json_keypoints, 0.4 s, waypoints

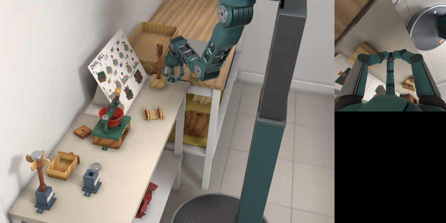R 373 -369 71, 0 1 -100, -40 92 1, 12, tips 0 -12 151, 13 7 151, -14 8 151. Base. Camera -31 1494 1229, 18 -79 -58, -97 -25 4
{"arm": {"points": [373.2, -370.0, 190.6, 379.4, -383.7, 70.4, 366.5, -353.9, 70.7], "thumb": [0.0, -12.4, 150.9], "index": [12.9, 7.5, 150.9], "middle": [-14.1, 8.1, 150.9]}, "base": [0.0, 0.0, 0.000]}

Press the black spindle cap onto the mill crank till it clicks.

{"arm": {"points": [402.3, -276.1, 220.6, 416.8, -300.8, 100.0, 386.3, -246.6, 101.3], "thumb": [0.0, 22.5, 122.9], "index": [-29.0, -16.5, 107.0], "middle": [28.9, -15.9, 106.9]}}
